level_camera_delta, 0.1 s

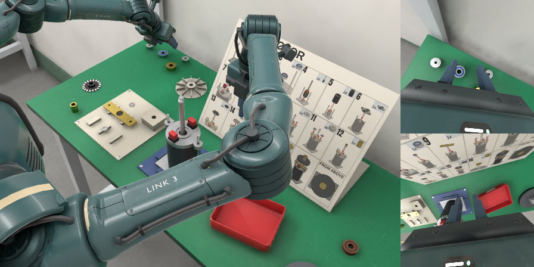R 109 606 630, -1 100 -1, 71 0 -70, 26. L -107 735 1107, 31 81 49, 87 -2 -50, 46. Base. Camera 1587, 0 73 69, 100 0 0

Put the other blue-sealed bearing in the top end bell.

R500500500 L497501500 B500500500
